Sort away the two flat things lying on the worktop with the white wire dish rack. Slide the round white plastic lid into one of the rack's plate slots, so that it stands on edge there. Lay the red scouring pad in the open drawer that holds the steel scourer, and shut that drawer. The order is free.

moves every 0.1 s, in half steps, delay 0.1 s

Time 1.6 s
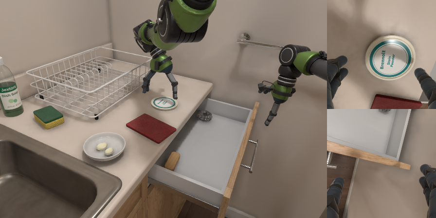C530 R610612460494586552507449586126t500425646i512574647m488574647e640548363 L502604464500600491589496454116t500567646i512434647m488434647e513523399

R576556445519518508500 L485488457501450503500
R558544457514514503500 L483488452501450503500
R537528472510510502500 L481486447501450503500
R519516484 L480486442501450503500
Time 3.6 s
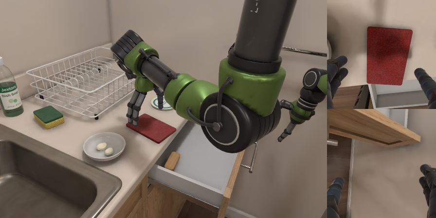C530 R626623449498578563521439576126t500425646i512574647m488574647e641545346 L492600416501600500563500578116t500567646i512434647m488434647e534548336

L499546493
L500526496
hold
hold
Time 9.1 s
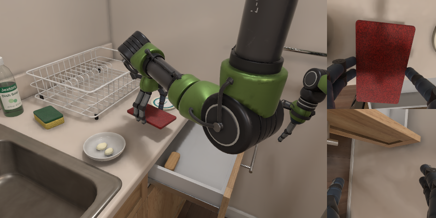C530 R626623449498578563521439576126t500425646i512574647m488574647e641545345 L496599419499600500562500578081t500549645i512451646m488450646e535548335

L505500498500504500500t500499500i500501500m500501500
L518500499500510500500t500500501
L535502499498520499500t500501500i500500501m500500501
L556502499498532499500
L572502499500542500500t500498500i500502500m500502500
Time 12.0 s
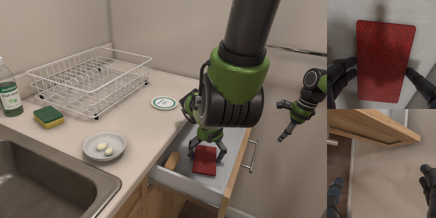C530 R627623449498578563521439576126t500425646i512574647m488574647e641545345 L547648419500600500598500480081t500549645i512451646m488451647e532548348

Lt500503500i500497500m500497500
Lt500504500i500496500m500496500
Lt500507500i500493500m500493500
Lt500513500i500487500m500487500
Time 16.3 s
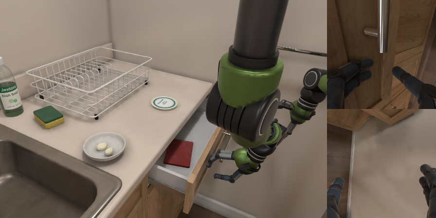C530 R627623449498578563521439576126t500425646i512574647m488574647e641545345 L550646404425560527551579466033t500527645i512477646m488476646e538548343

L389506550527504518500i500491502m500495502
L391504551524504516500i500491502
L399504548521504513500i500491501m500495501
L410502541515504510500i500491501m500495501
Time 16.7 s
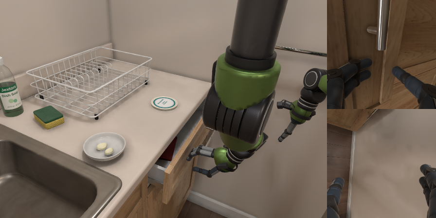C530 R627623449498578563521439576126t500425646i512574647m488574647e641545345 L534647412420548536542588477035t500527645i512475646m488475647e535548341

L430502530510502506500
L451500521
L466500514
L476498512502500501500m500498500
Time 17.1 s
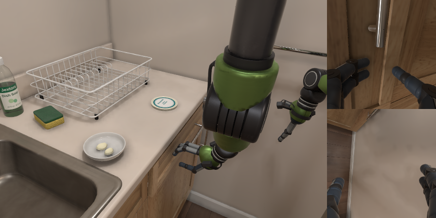C530 R627623449498578563521439576126t500425646i512574647m488574647e641545345 L523647417419543540539590481039t500527645i512471647m488471647e535548341

L481498510i500497501m500502500
L484498507i500504500m500503499
Li500506499m500503499
Li500505500
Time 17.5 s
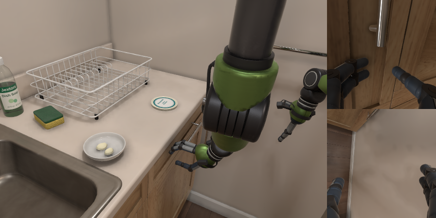C530 R627623449498578563521439576126t500425646i512574647m488574647e641545345 L520647418419542540538591482038t500527645i512471647m488472647e534548341

Li500503500m500501500
Li500502500m500501500
hold
hold
L514500493
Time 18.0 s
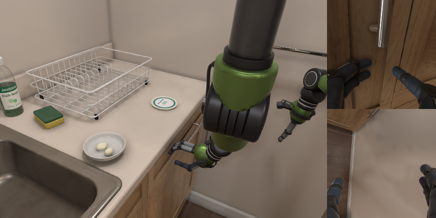C530 R627623449498578563521439576126t500425646i512574647m488574647e641545345 L519647419419542540538591482035t500527645i512475646m488474646e534548341

L530496484i500499500
L554478479499500497500
L571454479497498497500
L578424495496496494500
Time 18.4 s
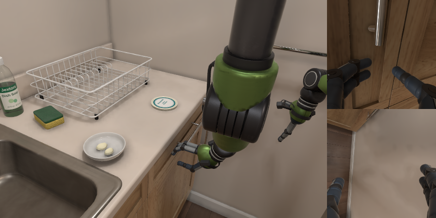C530 R627623449498578563521439576126t500425646i512574647m488574647e641545345 L523646417419543540538590481035t500527645i512475646m488474646e534548341

L576400514494494489500
L564384533493494486500
L552376547491494485500
L534374559491494485500
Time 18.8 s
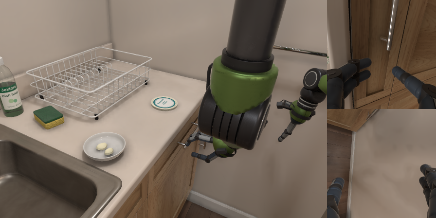C530 R627623449498578563521439576126t500425646i512574647m488574647e641545345 L534635417420547537542588480035t500527645i512474646m488474646e533548337

L517374570492494484500
L496378578492494484500
L478386586492496482500
L456398592492496482500
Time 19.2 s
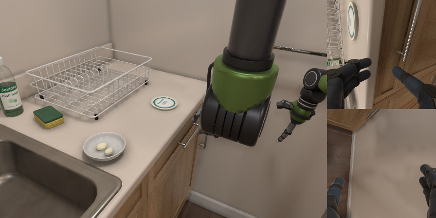C530 R627623449498578563521439576126t500425646i512574647m488574647e641545345 L539614428424557532552582477035t500527645i512474646m488474646e534548340

L438414596490496481500
L418434596490496481500
L405454597493496480500
L393474593493498480500
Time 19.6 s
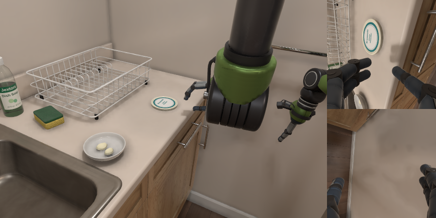C530 R627623449498578563521439576126t500425646i512574647m488574647e641545345 L531599443430566527561575474035t500527645i512474646m488474646e536548350

L387492588495498481500
L390506579494500483500
L398514566496500483500
L419516551496500488500
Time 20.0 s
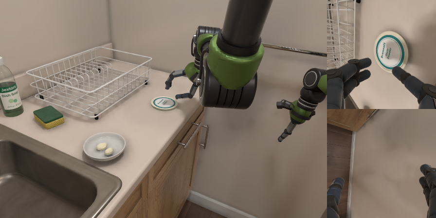C530 R627623449498578563521439576126t500425646i512574647m488574647e641545345 L514597458437574523569567473035t500527645i512474646m488474646e534545363

L441514534497500490500
L467508519
hold
hold
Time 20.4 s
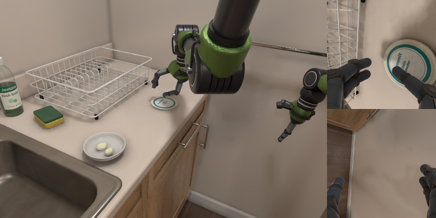C530 R627623449498578563521439576126t500425646i512574647m488574647e641544345 L503600465442579522573562471035t500527645i512474646m488474646e530542371

hold
hold
L501508498
L502516496
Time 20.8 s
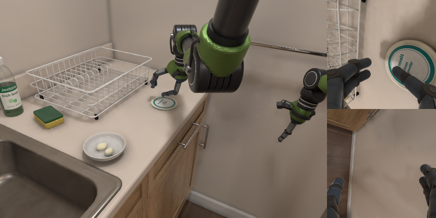C530 R627623449498578563521439576126t500425646i512574647m488574647e641544345 L502600465443579522573562471035t500527645i512474646m488474646e529542372

L503524493
L506526491
L506526491
L505524493
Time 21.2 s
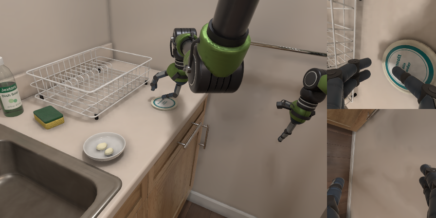C530 R627623449498578563521439576126t500425646i512574647m488574647e641545345 L502603464442579522573562471035t500527645i512474646m488474646e530542371

hold
L504508495
L510504491
L520502487
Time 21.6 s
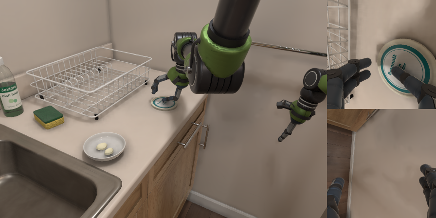C530 R627623449498578563521439576126t500425646i512574647m488574647e641544345 L503606464442579522573562471034t500526645i512474646m488474646e530542371

L532500480t500503501
L542500476t500504501
L548500472t500505501
L551500471
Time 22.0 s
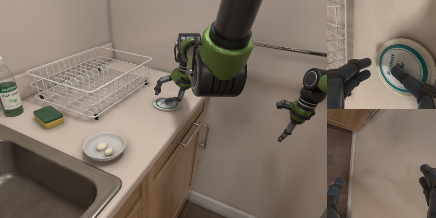C530 R627623449498578563521439576126t500425646i512574647m488574647e641544345 L507606462442579522573562471033t500524645i512474646m488474646e531543369

L551502471t500505501
L552502472t500505501
L552502472t500506501
L551502471
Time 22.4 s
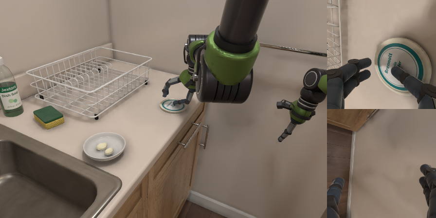C530 R627623449498578563521439576126t500425646i512574647m488574647e641545345 L515606458442579522573562471034t500525645i512474646m488474646e533545364

L543502474t500507501
L535502477
L524502484
L513500488t500507501
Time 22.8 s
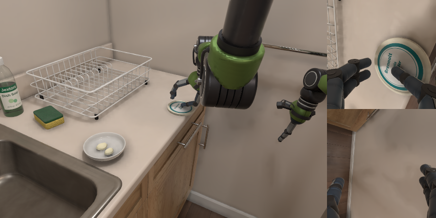C530 R627623449498578563521439576126t500425646i512574647m488574647e641545345 L522606455442579522573562471034t500526645i512474646m488474646e535545361

L507488494t500508502
L503478497
L501476498
Lt500502500
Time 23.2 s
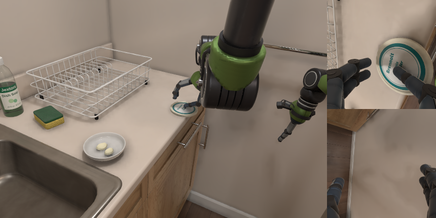C530 R627623449498578563521439576126t500425646i512574647m488574647e641545345 L524605453443579522573562471039t500530646i512474646m488474646e535546360

Lt500496499
Lt500495499
Lt500495499
hold
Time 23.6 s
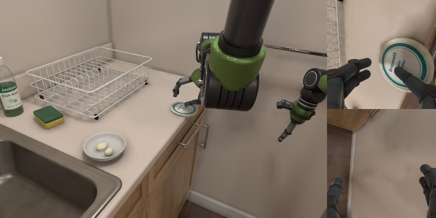C530 R627623449498578563521439576126t500425646i512574647m488574647e641545345 L524603453443579522573562471038t500530646i512474646m488474646e535546360

L502498496502500501500
L510498491504502506500
L521498485508504512500
L538498476513506520500
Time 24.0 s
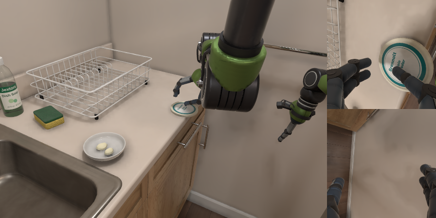C530 R627623449498578563521439576126t500425646i512574647m488574647e641545345 L525603453442578523572563472036t500527645i512474646m488474646e535546360

L552498467517508528500
L561496462521512534500
L566494460522512537500
L565496462523512539500
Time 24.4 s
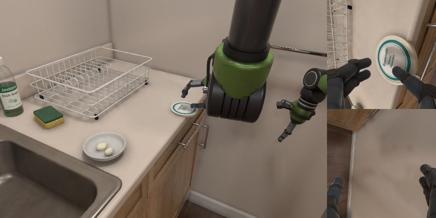C530 R627623449498578563521439576126t500425646i512574647m488574647e641545345 L531602450433568531563574474036t500527645i512474646m488474646e537547353

L563502463523512539500
L552514467523512539500
L541528473523514539500
L527542481525514540500
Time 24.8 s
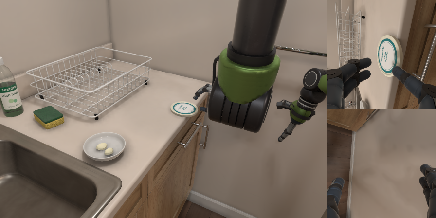C530 R627623449498578563521439576126t500425646i512574647m488574647e641545345 L541602444423547542543588480036t500527645i512474646m488474646e538548348

L518552488523514539500
L507554494524514538500
L497550501522512537500
L482538512520512532500
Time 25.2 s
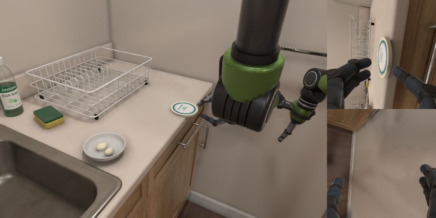C530 R627623449498578563521439576126t500425646i512574647m488574647e641545345 L544610443418521553518598491036t500527645i512474646m488474646e541547349

L469524522515510526500t500496500i500504500m500504500
L464512524511508520500t500495500i500505500
L465506523508506516500t500495500m500505500
L477502514t500495500i500505500m500504500
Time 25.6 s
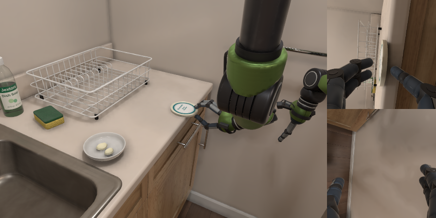C530 R627623449498578563521439576126t500425646i512574647m488574647e641545345 L540614446419505558505600498030t500524645i512477646m488477646e544546354

Lt500495500i500505500m500504500
Lt500495500i500505500m500504500
Lt500495500i500505500m500504500
Lt500495500i500505500m500504500
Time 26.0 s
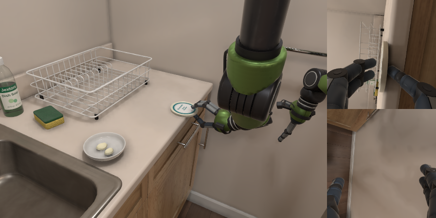C530 R627623449498578563521439576126t500425646i512574647m488574647e641545345 L538614448420500559500600500018t500518645i512483646m488482646e544546356

Lt500495500i500505500m500504500
Lt500495500i500505500m500504500
Lt500495500i500505500m500505500
Lt500495500i500505500m500505500
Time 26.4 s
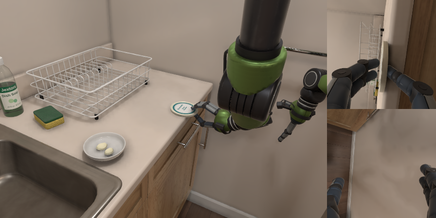C530 R627623449498578563521439576126t500425646i512574647m488574647e641545345 L538614448420500559500600500008t500512645i512488647m488486646e544546356

Lt500495500i500505500m500505500
Lt500500499i500501500m500505500
Lt500501500m500505500
Lt500494498i500505498m500502499
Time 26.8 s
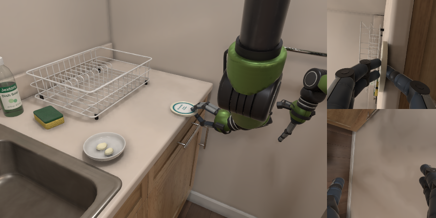C530 R627623449498578563521439576126t500425646i512574647m488574647e641545345 L538614448420500559500600500001t500510646i512491647m488491647e544546356

Lt500488495i500508496m500504497
Lt500484493i500511495m500507496
Lt500487494m500509496
L496500498
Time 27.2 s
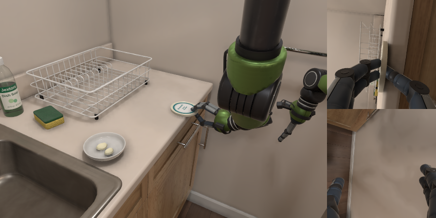C530 R627623449498578563521439576126t500425646i512574647m488574647e641545345 L538614448420500559500600500000t500507645i512492647m488491646e544546356

hold
hold
hold
L499498497
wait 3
L502482496
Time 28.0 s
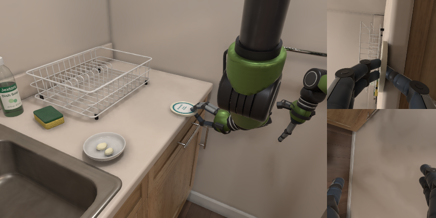C530 R627623449498578563521439576126t500425646i512574647m488574647e641545345 L537614448420500559500600500000t500507645i512492647m488491646e544546355

L501460498503498499500
L496428505505494493500
L485404516509488489500
L464388531512482481500
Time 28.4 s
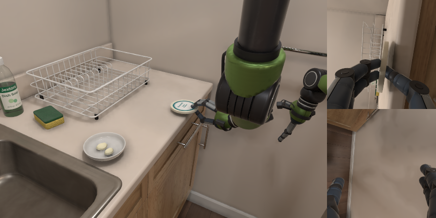C530 R627623449498578563521439576126t500425646i512574647m488574647e641545345 L537609448419500559501600501000t500507645i512492647m488491646e542547353

L445384545519474475500
L428388555521470470500
L417392561524468469500
L410398563524468467500
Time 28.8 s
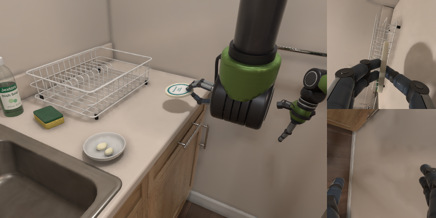C530 R627623449498578563521439576126t500425646i512574647m488574647e641545345 L530592454413507549513599510000t500507645i512492647m488491646e539547351

L406402561524468467500
L402404560525468465500
L401406559527468466500
L395410557527470466500
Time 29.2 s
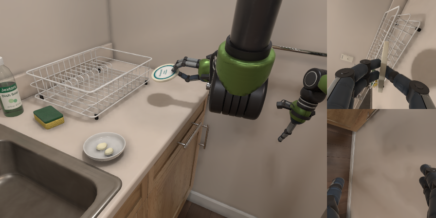C530 R627623449498578563521439576126t500425646i512574647m488574647e641545345 L515577463408518534528593526000t500507645i512492647m488491646e538546357

L393416556525470465500
L389424555525472465500
L387434551525472465500
L383446550526472463500
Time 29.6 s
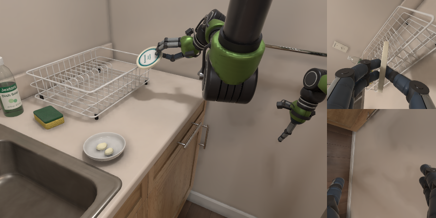C530 R627623449498578563521439576126t500425646i512574647m488574647e641545345 L499564472408532522539581544000t500507645i512492647m488491646e535544367

L380454546527474461500
L378462546527474461500
L377468543527476461500
L376474540525476460500
